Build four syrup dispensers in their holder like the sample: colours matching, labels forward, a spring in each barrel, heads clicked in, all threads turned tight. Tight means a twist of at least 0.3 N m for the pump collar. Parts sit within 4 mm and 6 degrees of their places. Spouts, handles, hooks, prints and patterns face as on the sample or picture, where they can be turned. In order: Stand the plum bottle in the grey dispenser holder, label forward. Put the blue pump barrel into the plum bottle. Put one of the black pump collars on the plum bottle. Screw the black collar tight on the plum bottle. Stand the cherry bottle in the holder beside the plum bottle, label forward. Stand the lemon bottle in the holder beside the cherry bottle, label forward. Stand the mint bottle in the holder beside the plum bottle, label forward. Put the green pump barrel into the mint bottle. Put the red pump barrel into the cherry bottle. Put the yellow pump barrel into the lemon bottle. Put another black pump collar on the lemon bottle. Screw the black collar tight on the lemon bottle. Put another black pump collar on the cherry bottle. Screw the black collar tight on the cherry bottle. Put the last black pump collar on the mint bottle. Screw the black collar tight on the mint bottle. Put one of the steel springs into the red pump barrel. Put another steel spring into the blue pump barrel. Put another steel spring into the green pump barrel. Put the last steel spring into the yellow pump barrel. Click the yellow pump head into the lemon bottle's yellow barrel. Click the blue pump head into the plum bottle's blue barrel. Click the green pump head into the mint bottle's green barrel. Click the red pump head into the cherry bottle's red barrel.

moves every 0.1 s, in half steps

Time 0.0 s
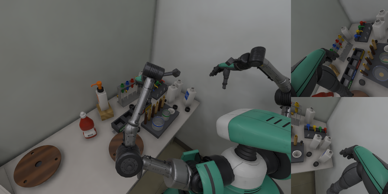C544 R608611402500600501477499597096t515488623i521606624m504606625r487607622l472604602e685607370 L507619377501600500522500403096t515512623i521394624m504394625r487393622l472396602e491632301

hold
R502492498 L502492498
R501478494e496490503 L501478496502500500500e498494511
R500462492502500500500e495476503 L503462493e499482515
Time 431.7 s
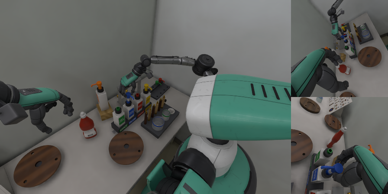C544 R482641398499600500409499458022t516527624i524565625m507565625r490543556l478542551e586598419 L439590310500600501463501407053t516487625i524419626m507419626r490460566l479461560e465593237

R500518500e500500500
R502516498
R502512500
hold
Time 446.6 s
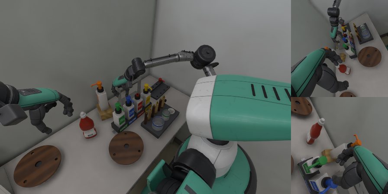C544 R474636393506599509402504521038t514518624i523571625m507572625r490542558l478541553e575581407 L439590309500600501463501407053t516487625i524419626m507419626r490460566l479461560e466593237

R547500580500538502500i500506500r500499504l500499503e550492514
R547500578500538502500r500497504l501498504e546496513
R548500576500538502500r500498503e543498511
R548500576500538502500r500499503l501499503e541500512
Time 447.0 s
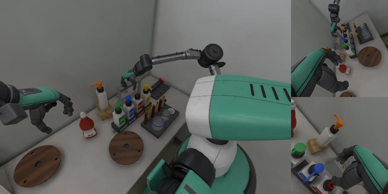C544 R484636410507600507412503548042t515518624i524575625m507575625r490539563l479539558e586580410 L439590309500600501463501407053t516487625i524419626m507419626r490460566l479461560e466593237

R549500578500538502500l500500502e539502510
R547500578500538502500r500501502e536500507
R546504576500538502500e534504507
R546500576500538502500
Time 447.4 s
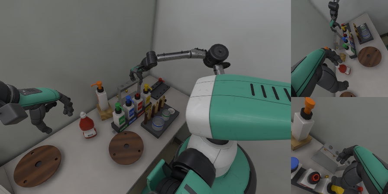C544 R495636426506600505429501570042t515518624i524575625m507575625r490540565l479539559e594581412 L439590310500600501463501407053t516487625i524419626m507419626r490460566l479461560e466593237

R548500576500538502500e530522516
R549500578500538502500
R547502578500538502500
R547506578500538502500
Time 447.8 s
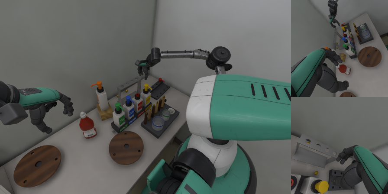C544 R505636442505600503451500587042t515518624i524575625m507575625r490540565l479539559e600585415 L440590310500600501463501407053t516487625i524419626m507419626r490460566l479461560e466593237

R546514576500536502500e517526513
R548524576502536502500e515528513
R548534576502538502500e511528512
R546544576502538502500e507536515
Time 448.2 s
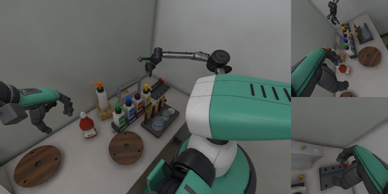C544 R515642458504600502477499597042t515518624i524575625m507575625r490540565l479539559e603590417 L439590310500600501463501407053t516487625i524419626m507419626r490460566l479461560e466593237

R546552576502538502500
R548554576504538501500
R549554578504538501500
R548554576502538502500e492538512
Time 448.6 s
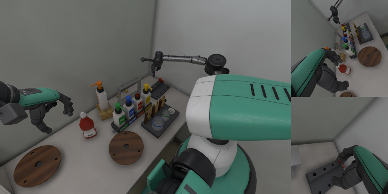C544 R525653475503600503505497600042t515518624i524575625m507575625r490540565l479539559e604597420 L439590310500600501463501407053t516487625i524419626m507419626r490460566l479461560e466593237

R546554576502538502500
R548554576504538499500
R546552576504536501500
R546554576504536501500
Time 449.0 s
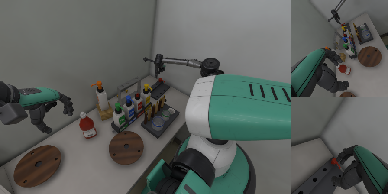C544 R536665491503600503532496595042t515518624i524575625m507575625r490540565l479539559e600604422 L439590310500600501463501407053t516487625i524419626m507419626r490460566l479461560e466593237

R546552576504538501500
R543552571504536501500e449534500
R537554562502530502500e446536497
R525548540502520502500
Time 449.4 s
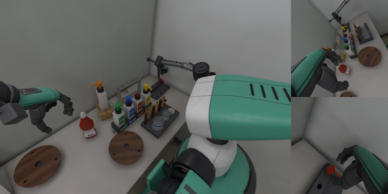C544 R544675504503600503552495585042t515518624i524575625m507575625r490540565l479539559e590612422 L439590310500600501463501407053t516487625i524419626m507419626r490460566l479461560e466593237

R512538518
R503520505502502500500
hold
hold
hold
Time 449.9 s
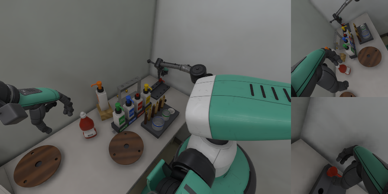C544 R546681507503600504556495583042t515518624i524575625m507575625r490540565l479539559e587616422 L439590310500600501463501407053t516487625i524419626m507419626r490460566l479461560e466593237

R500506498500502502500
R500514498
R500524498500502502500
R500528498
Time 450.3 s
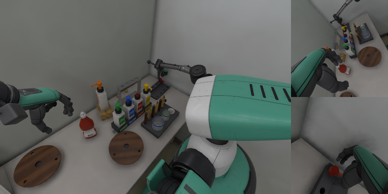C544 R545683506503600504557495582042t515518624i524575625m507575625r490540565l479539559e587617422 L439590310500600501463501407053t516487625i524419626m507419626r490460566l479461560e466593237

R500526498
R498520500
hold
R500502500
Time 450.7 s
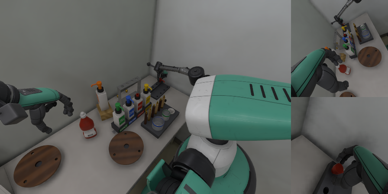C544 R545688506502600504557495582042t515518624i524575625m507575625r490540565l479539559e585619421 L439590310500600501463501407053t516487625i524419626m507419626r490460566l479461560e466593237

hold
hold
Rt500505500i500496500m500495500
hold
Rt500505500m500495500
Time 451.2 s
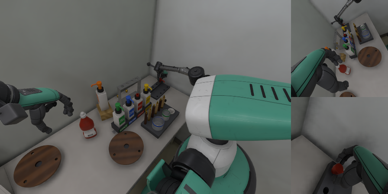C544 R545688506502600505557495582036t515521624i524572625m507571625r490540565l479539559e585619422 L439590310500600501463501407053t516487625i524419626m507419626r490460566l479461560e466593237

Rt500504500i500497500m500495500
Rt500504500i500497500m500495500
Rt500504500i500496500m500495500
Rt500504500m500495500
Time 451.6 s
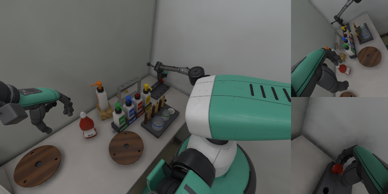C544 R545688506502600505557495582027t515525624i523569625m507566625r490540565l479539559e585619422 L439590310500600501463501407053t516487625i524419626m507419626r490460566l479461560e466593237

Rt500499500i500497501m499500500
Ri500497501m500501500
Ri500496500
Ri500494500
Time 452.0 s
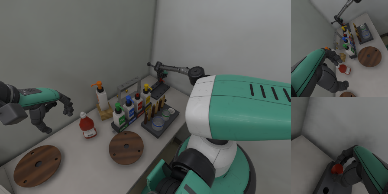C544 R545688506502600505557495582027t515524625i524566626m506567626r490540565l479539559e585619422 L439590310500600501463501407053t516487625i524419626m507419626r490460566l479461560e466593237

Ri500494500
Rt500504499i500499499m500498499
Rt501509498i499498498m500496498r500500499l500500499
R500492500r500500497l501500497
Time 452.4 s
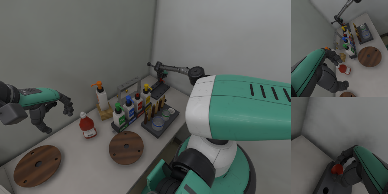C544 R545688506502600505557495582024t515525624i524563625m507565625r490540565l479539559e586619422 L439590310500600501463501407053t516487625i524419626m507419626r490460566l479461560e466593237

R500478500i499496499
R500464500t501508499m499497499r500500497l501501497
R500456498i500495499r500500497l500500498
R496446493l500500498
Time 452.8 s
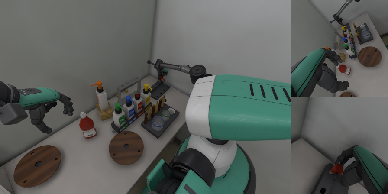C544 R545682506502600505557495582023t515526624i524564625m506565625r491540561l479540556e587616422 L439590310500600501463501407053t516487625i524419626m507419626r490460566l479461560e466593237

R492432481500502500500r500500497l500500498e514458499
R480426461
R467428437500502500500t501508498m500496499r500501498l500501498
R459436423498504500500t501509498i499495499r499501498l500501498
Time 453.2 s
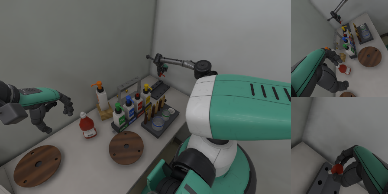C544 R541667499502600505558495581023t515526624i524563625m506565625r491540559l479540553e591607421 L439590310500600501463501407053t516487625i524419626m507419626r490460566l479461560e466593237

R457438419t501511497i499494498
R457438419498502498500m500495498r500501499l500501499e500464492
R456438417500504498500l500501499e491462488
R456438415m500495499r500501499e487466488
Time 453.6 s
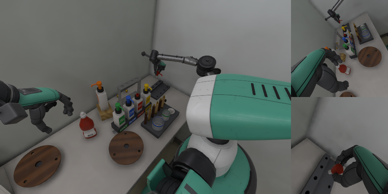C544 R532654482502600505560495580022t515526624i524563625m506565625r490541557l478541552e592600420 L439590310500600501463501407053t516487625i524419626m507419626r490460566l479461560e466592237

R456442417r499501499e481468488
R455436419498502500500
R454436418498504500500
R456440417
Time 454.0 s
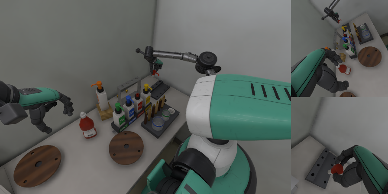C544 R522641464502600505561495579022t515526624i524563625m506565625r490542556l478542551e588593417 L439590310500600501463501407053t516487625i524419626m507419626r490460566l479461560e466593237

R456440417498502500500e467468478
R454442418498504500500e460452465
R454444416e458440454
R453452412500504500500t501509498m500496498r500501499e454452454
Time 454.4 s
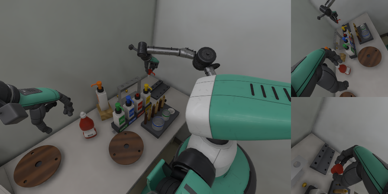C544 R513629447502600505563495578022t515526624i524563625m506565625r490542556l478542551e579584410 L439590310500600500463501407053t516487625i524419626m507419626r490460566l479461560e466593237

R452466408t501508499i499495499m500497499e451460453
R450486406498504498500t501507499r500501500e448472454
R450502406t501509498e449476451
R453522412500504500500t501508498i499496499e450488457
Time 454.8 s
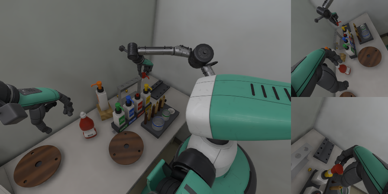C544 R502625427503600504565495576023t515526624i524563625m506565625r490543556l478542551e569577400 L439590310500600501463501407053t516487625i524419626m507419626r490460566l479461560e466593237

R457542421t501509498i499495499e455506470
R467550441t501510498m500496498e464516485
R483546469498500500500t501509498e479516496
R496532489t501507499m500497499
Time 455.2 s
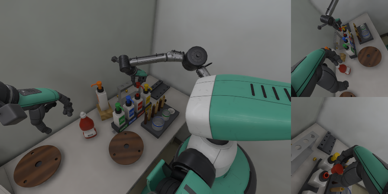C544 R495634414503600505566495575023t515526624i524563626m506565625r490543556l478542551e561579396 L439590309500600501463501407053t516487625i524419626m507419626r490460566l479461560e466593237

hold
Rt501508498
Ri499496498
R500500500
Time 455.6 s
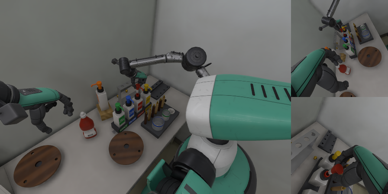C544 R495636414503600504566495575023t515526624i524563626m506565625r490543556l478542551e561579397 L439590310500600501463501407053t516487625i524419626m507419626r490460566l479461560e466593237

R500506500498502500500
R502514502496502499500
R502520502496502499500
R502518502
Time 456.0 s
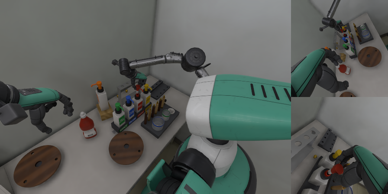C544 R495639414503600502567496574023t515526624i524563625m506565625r490543556l478542551e560581397 L439590310500600501463501407053t516487625i524419626m507419626r490460566l479461560e466593237

R502516500
R500516500
R500518500
R500524500t501509498i499495499
